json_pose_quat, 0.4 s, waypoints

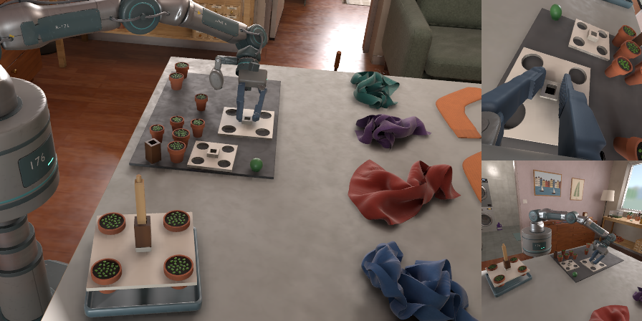R 617 346 889, 14 -74 -66, -98 -20 1, 29. Base. Camera 960 -966 1679, -21 79 -57, 96 29 5
{"arm": {"position": [0.617, 0.346, 0.889], "rotation": [0.264, 0.706, -0.575, 0.317], "gripper": 0.029}, "base": [0.000, 0.000, 0.000]}

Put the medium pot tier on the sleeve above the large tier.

{"arm": {"position": [0.612, 0.248, 0.998], "rotation": [0.255, 0.717, -0.564, 0.321], "gripper": 0.017}}
